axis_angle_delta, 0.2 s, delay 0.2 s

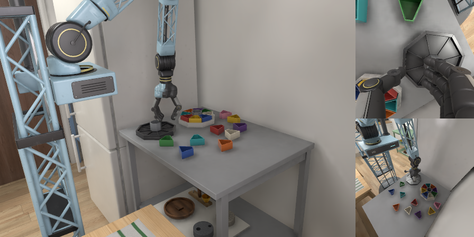R 503 166 92, -4 2 -100, -81 59 4, 40, tips 0 -33 176, 30 30 178, 0 31 178, -30 29 178. Camera -128 -1081 579, 46 82 -34, 86 -50 -6

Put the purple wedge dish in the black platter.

position: 9.0 -6.6 0.0; rotation: 0.06 0.07 1.00 5.9; gripper: 3.1; thumb: 0.0 0.5 0.0; index: 0.0 -0.4 0.0; middle: 0.0 -0.5 0.0; ring: 0.0 -0.4 0.0
